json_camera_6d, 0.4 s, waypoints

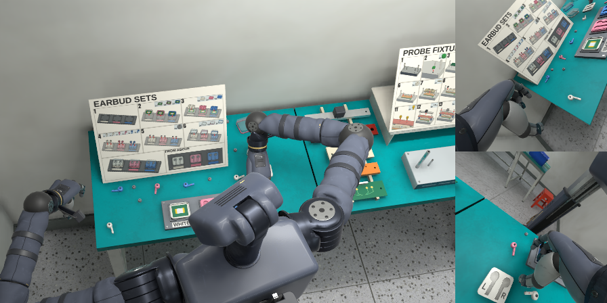R 106 99 1825, -8 51 86, 16 86 -49, 41, tips 14 9 125, 15 85 125, 6 44 74, -10 40 66, -22 39 60. L -451 158 1651, -7 50 86, -33 80 -50, 40, tips 15 -9 124, 15 -85 125, 6 -43 74, -10 -40 66, -21 -39 60. Base. Camera 1659, 7 -51 -86
{"right": {"position": [0.106, 0.099, 1.825], "rotation": [0.984, -0.095, 0.149, 0.157, 0.857, -0.491], "gripper": 0.041, "thumb": [0.014, 0.009, 0.125], "index": [0.015, 0.085, 0.125], "middle": [0.006, 0.044, 0.074], "ring": [-0.010, 0.040, 0.066], "little": [-0.022, 0.039, 0.060]}, "left": {"position": [-0.451, 0.158, 1.651], "rotation": [0.940, 0.322, -0.111, -0.333, 0.802, -0.496], "gripper": 0.040, "thumb": [0.015, -0.009, 0.124], "index": [0.015, -0.085, 0.125], "middle": [0.006, -0.043, 0.074], "ring": [-0.010, -0.040, 0.066], "little": [-0.021, -0.039, 0.060]}, "base": [0.000, 0.000, 0.000]}

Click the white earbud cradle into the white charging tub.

{"right": {"position": [0.124, 0.051, 1.863], "rotation": [0.988, -0.084, 0.133, 0.140, 0.858, -0.494], "gripper": 0.040, "thumb": [0.014, 0.009, 0.124], "index": [0.015, 0.084, 0.125], "middle": [0.006, 0.043, 0.074], "ring": [-0.010, 0.040, 0.066], "little": [-0.021, 0.039, 0.060]}, "left": {"position": [-0.451, 0.158, 1.652], "rotation": [0.940, 0.322, -0.112, -0.333, 0.802, -0.496], "gripper": 0.040, "thumb": [0.015, -0.009, 0.124], "index": [0.015, -0.084, 0.125], "middle": [0.006, -0.043, 0.073], "ring": [-0.010, -0.040, 0.066], "little": [-0.021, -0.039, 0.059]}, "base": [0.000, 0.000, 0.000]}
